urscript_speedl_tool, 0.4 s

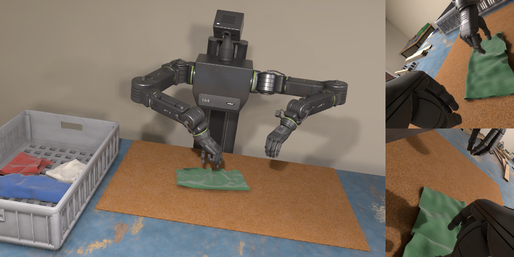R 145 744 1325, -5 100 5, 96 6 -26, 29, tips 13 11 105, 13 67 105, 6 36 62, -8 34 55, -18 33 50. L 369 679 1329, -8 99 -7, 72 11 68, 5, tips 13 -30 105, 17 -47 106, 3 -48 105, -10 -48 103, -23 -50 92. Base. Camera 807, 4 41 91, 99 -10 0

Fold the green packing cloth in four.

speedl(in_tool([-0.024, 0.020, -0.002, -0.09, -0.07, -0.51]), a=5) # right
rq_move(163) # right
set_thumb([0.000, 0.000, 0.000]) # right
set_index([0.000, 0.000, 0.000]) # right
set_middle([0.000, 0.000, 0.000]) # right
set_ring([0.000, 0.000, 0.000]) # right
set_little([0.000, 0.000, 0.000]) # right
speedl(in_tool([0.000, 0.000, 0.000, 0.00, 0.00, 0.00]), a=5) # left
rq_move(240) # left
set_thumb([0.000, 0.000, 0.000]) # left
set_index([0.000, 0.000, 0.000]) # left
set_middle([0.000, 0.000, 0.000]) # left
set_ring([0.000, 0.000, 0.000]) # left
set_little([0.000, 0.000, 0.000]) # left
set_base([0.000, 0.000, 0.000])
